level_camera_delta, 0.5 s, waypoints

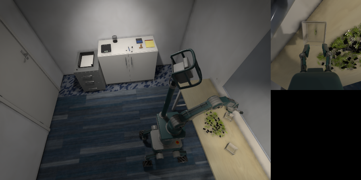R 1014 1391 666, 28 96 -6, -55 11 -83, 35. Base. Camera 2236, -2 81 59, 100 2 0

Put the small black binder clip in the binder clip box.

R425432476490434498500 B500500500
